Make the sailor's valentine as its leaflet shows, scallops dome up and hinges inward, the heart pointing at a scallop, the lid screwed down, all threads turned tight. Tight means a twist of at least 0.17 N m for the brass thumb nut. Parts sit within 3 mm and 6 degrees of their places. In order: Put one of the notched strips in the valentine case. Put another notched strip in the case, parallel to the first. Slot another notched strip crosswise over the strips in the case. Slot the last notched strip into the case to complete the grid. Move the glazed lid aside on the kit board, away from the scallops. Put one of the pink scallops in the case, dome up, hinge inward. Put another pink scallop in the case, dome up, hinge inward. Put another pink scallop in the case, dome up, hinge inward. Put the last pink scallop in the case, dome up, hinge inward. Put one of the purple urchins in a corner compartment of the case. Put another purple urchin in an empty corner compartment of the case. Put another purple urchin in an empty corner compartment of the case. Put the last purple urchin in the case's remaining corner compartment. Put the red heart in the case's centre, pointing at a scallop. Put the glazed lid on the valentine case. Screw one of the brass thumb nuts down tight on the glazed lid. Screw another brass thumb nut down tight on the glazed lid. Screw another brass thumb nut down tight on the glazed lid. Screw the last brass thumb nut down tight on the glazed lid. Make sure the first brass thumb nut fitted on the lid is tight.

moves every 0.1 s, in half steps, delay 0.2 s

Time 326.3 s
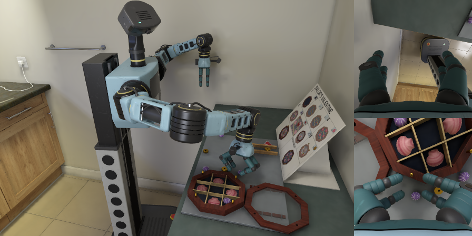C525 R551647439484597481424500566032t519476609i519524609m481524609r481476609e504572398 L532605589500600500490500400112t519566631i519434631m481434631r481566631e475576632

R504524518502520498500
R501514506
R498504500
hold
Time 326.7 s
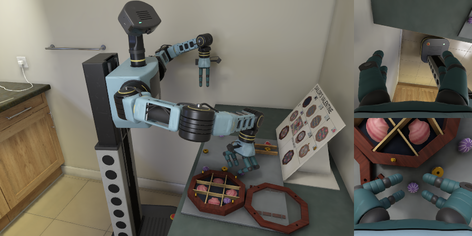C525 R553652446480597486442500582032t519476609i519524609m481524609r481476609e510576404 L532605589500600500490500400112t519566631i519434631m481434631r481566631e475576632

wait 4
R498498496
hold
hold
hold
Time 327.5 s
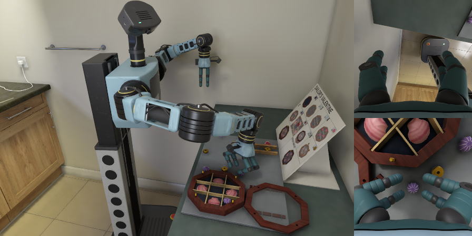C525 R553653446481597486443500582032t519476609i519524609m481524609r481476609e510576404 L532605589500600500491500400112t519566631i519434631m481434631r481566631e475576632

R498508500
R498518500
R498526500
R498526498
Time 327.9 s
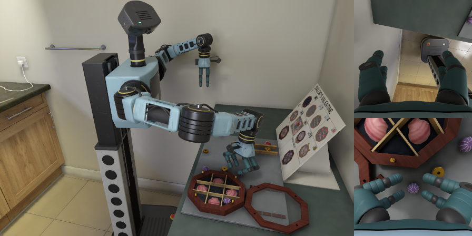C525 R553653446481597486443500582032t519476609i519524609m481524609r481476609e510576404 L532605589500600500490500400112t519566631i519434631m481434631r481566631e475576632

R498524498
R498518498
R498512500
R498506500
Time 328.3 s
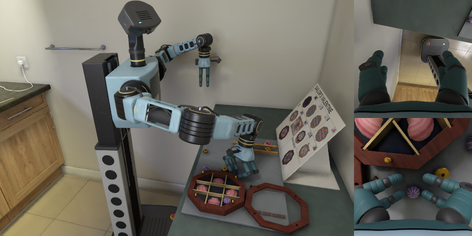C525 R553658446480597486442500582032t519476609i519524609m481524609r481476609e510578405 L532605589500600500490500400112t519566631i519434631m481434631r481566631e475576632

hold
hold
R498506498t500506500i500494500m500494500r500506500
Rt500504500i500497500m500498500r500503500
R498506498t500502498i500496498m500496498r500505498
